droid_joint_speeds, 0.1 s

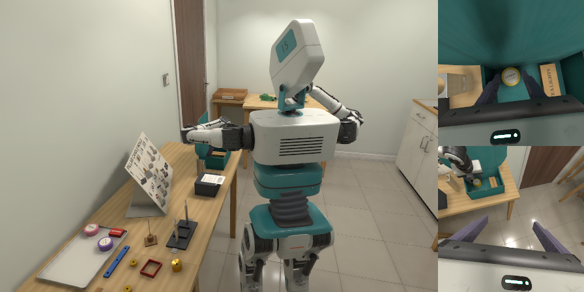R joints 75 41 -48 111 79 -91 17, 513 -111 293, 40 40 -82, 71 -71 0, 128. L joints 72 37 -81 84 54 -97 115, 556 308 51, 15 38 -91, 94 -35 0, 63. Torso joints 364. Base. Camera -926 415 810, 90 -11 -42, -12 -99 -1

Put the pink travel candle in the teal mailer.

[0.01, -0.01, 0.00, 0.01, 0.00, -0.01, 0.01, 0.00, 0.27, 0.14, 0.32, 0.51, 0.29, -0.50, 0.12, 0.51, 0.000, 0.000, 0.000, 0.00]
